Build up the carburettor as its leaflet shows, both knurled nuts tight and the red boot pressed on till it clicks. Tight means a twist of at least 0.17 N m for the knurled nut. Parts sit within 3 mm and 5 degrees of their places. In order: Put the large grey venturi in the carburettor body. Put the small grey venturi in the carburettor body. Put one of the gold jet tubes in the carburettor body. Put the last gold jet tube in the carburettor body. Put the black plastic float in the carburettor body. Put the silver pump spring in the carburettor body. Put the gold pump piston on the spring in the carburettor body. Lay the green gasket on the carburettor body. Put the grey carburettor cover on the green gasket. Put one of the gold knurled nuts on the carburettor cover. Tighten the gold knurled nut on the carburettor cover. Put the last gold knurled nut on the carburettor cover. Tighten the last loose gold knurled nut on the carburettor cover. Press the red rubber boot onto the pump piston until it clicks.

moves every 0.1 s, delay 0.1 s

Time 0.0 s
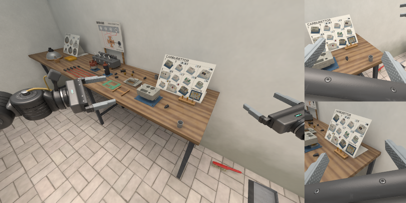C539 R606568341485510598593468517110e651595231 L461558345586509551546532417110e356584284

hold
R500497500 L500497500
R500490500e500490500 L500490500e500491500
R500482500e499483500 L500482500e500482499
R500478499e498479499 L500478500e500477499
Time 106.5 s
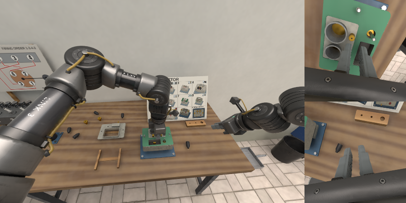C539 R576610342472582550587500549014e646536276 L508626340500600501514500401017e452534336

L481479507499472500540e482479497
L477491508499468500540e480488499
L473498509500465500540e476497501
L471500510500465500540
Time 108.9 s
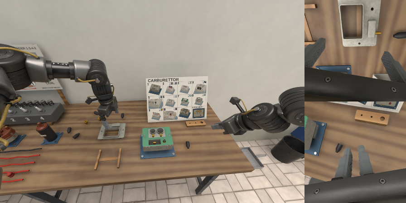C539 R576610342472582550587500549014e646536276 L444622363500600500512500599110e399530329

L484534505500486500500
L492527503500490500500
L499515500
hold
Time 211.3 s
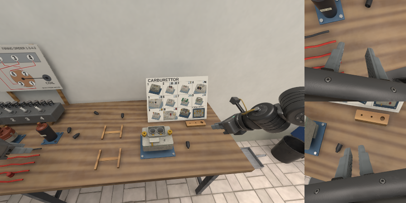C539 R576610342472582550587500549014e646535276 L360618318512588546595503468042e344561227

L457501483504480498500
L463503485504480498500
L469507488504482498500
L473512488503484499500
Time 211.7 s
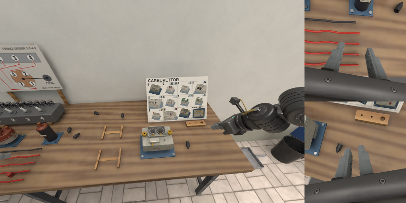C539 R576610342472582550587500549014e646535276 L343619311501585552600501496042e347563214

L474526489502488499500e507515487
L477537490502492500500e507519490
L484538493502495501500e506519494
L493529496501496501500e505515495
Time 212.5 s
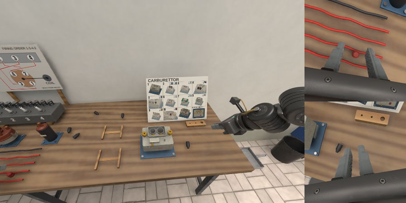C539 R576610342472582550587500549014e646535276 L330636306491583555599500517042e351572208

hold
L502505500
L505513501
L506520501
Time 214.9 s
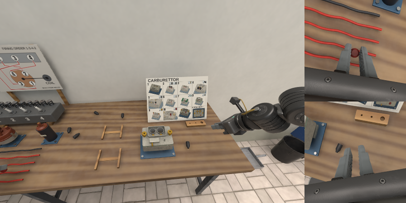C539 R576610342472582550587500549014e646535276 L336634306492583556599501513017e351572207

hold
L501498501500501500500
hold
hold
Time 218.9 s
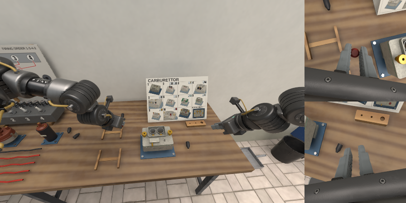C539 R576610342472582550587500549014e646535276 L464615351520583552593500464017e394535327

L555499485500505500500e569483517
L555500485500505500500e568490512
L554499485500505500500
L555499486500505500500e564488501
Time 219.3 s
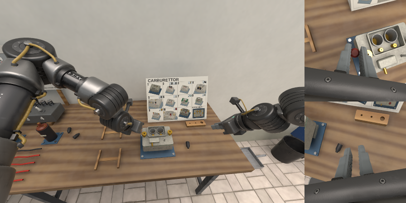C539 R576610342472582550587500549014e646535276 L486615345523583551591500458017e422528335

L555499485500505499500e563485495
L554500485500505499500e558489493
L549501486500504500500e549498493
L535505491500503500500
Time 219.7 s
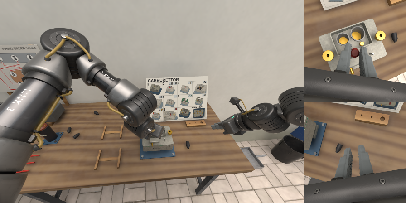C539 R576610342472582550587500549014e646535276 L508615340527583549588500452017e447523334

L519510495500502500500
L507508498
hold
hold
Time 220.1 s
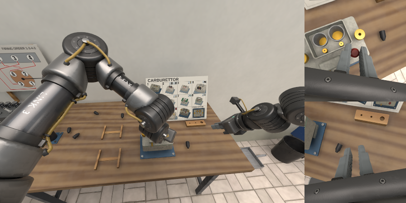C539 R576610342472582550587500549014e646535276 L518618337528583548586500449017e457526333

hold
hold
L499503500
L498506499
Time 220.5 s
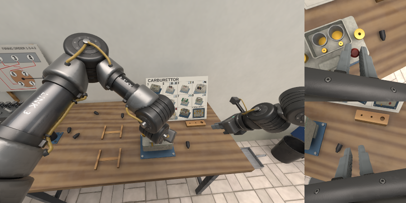C539 R576610342472582550587500549014e646535276 L518618337528583548586500449017e457526333

L498506499
L499505499
L500506500
L500508500
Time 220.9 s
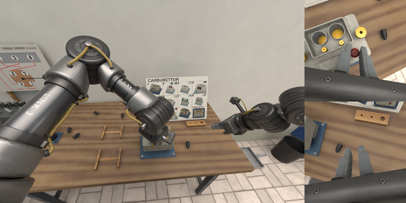C539 R576610342472582550587500549014e646535276 L518620336528583548586500449017e458528333

L500510500
L499511500
L499510500
L500507500
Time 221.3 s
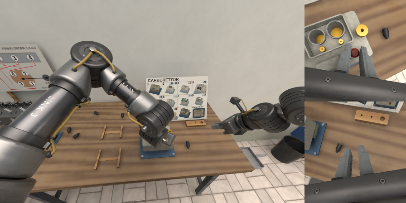C539 R576610342472582550587500549014e646535276 L518624336528583548586500449017e458531334

L500504500
hold
hold
L501501500
L501499500
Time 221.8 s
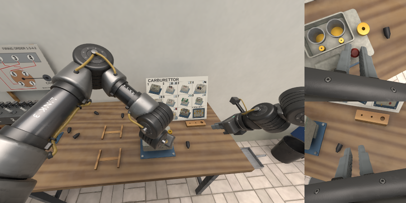C539 R576610342472582550587500549014e646535277 L517625337528583549586500449017e459532335

hold
hold
hold
L501498500500500500514
L501498500500500500507
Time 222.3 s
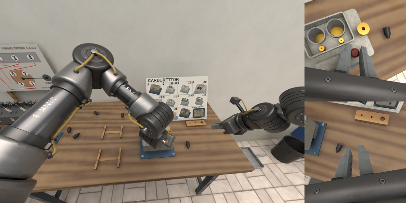C539 R576610342472582550587500549014e646535276 L517625336528583548586500449017e459532334

hold
L499500500
hold
hold
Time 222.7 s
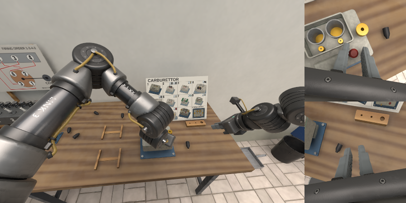C539 R576610342472582550587500549014e646535276 L518624336528583548586500449024e459532334

L500495500
L500485500
L494473504500499500500
L484464512e472469496
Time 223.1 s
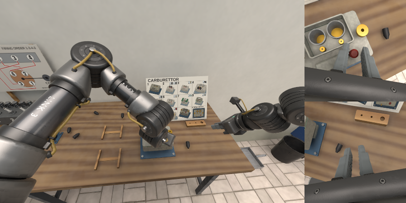C539 R576610342472582550587500549014e646535276 L517622336528583548586500449024e458530334

L472467522500498500500
L461480531500497499500
L454493535500496499500
L451499537500496500500
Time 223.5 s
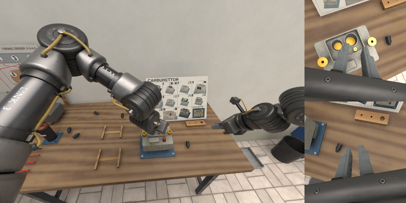C539 R576610342472582550587500549014e646535277 L508610344527583549587500452024e442521334

L450500535501496500500e438509497
L449500530501496500500e439508493
L446500523500496500500e439508488
L442500516500496500500e437508483
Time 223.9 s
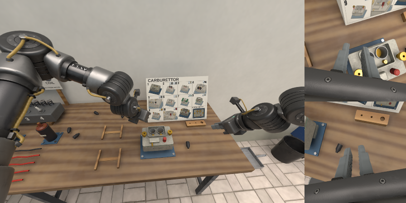C539 R576610342472582550587500549014e646535276 L488610358525582551590500456024e417525333

L441501510500497500500
L440500503501497500500
L441500497501497500500
L443499492501497500500
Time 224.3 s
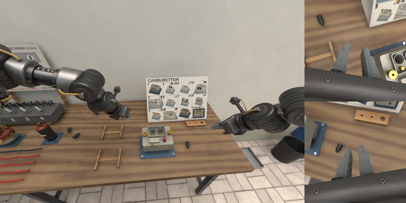C539 R576610342472582550587500549014e646535276 L464610363522582552592500461024e392529325

L450499491500497500500e453508466
L462500492500497500500e465506472
L477500494e480503482
hold
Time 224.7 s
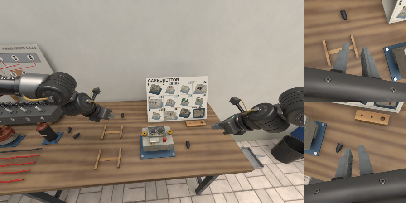C539 R576610342472582550587500549014e646535276 L445610360521582554593500464024e373533312

L499500500
hold
hold
hold
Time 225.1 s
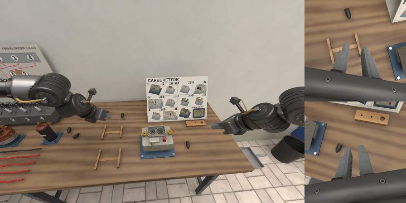C539 R576610342472582550587500549014e646535276 L442610359520582554594500465024e371533310

hold
hold
hold
hold
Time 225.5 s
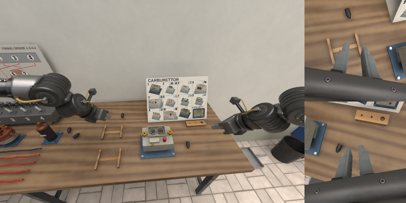C539 R576610342472582550587500549014e646535276 L442610359520582554594500465024e371533310

hold
hold
hold
hold
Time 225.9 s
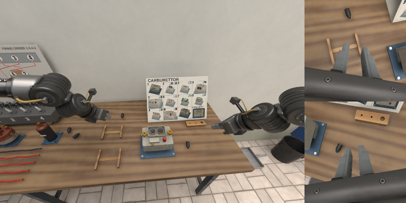C539 R576610342472582550587500549014e646535276 L442610359520582554594500465024e371533310

hold
hold
hold
hold
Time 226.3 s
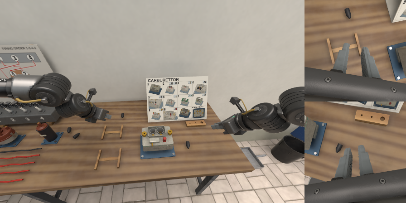C539 R576610342472582550587500549014e646535276 L442610359520582554594500465024e371533310

done
